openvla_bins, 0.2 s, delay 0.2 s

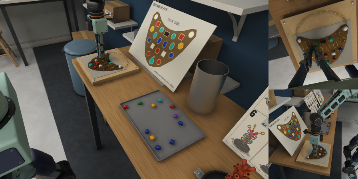R -170 -184 904, -2 77 63, 51 55 -66, 11. Base. Camera 489, 2 -77 -63

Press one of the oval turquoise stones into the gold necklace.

128 130 130 128 128 128 1 128 128 128
